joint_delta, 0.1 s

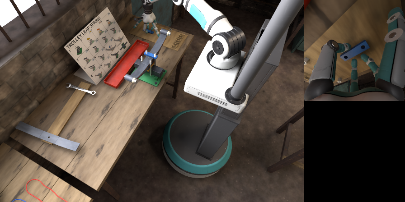R joints 30 74 52 0 54 60, 667 -354 876, 0 0 -100, -1 -100 0, 39, tips 0 -29 147, 104 -34 136, 16 22 147, -16 22 146, -106 -34 135. Torso joints 810. Base. Camera 30 793 1923, 25 -47 -85, -88 -47 0

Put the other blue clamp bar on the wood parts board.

R501467521500512499501t500501500i508498494m500500500r499501499l494498495 B500500500
